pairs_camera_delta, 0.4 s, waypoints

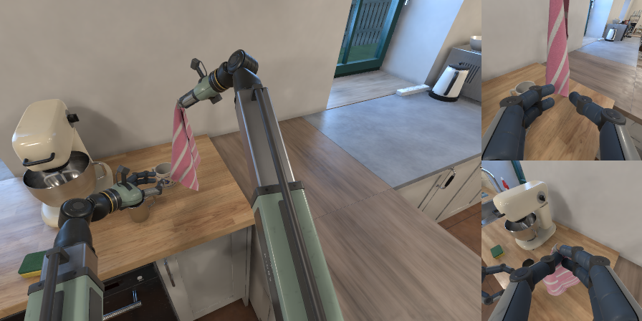R -175 -179 768, -73 22 64, 45 -56 70, 0, tips 0 -7 146, 12 5 147, -12 6 148. L -260 61 763, 44 -26 86, 88 30 -36, 21, tips 0 20 146, 12 -18 146, -12 -18 146. Camera 745, 0 -78 -63

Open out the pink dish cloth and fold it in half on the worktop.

R: thumb thumb_x=+0 thumb_y=+14 thumb_z=-7 index index_x=+0 index_y=-9 index_z=-4 middle middle_x=+0 middle_y=-11 middle_z=-5 | L: position x=+0 y=+0 z=+0 thumb thumb_x=+0 thumb_y=+0 thumb_z=+0 index index_x=+0 index_y=+0 index_z=+0 middle middle_x=+0 middle_y=+0 middle_z=+0
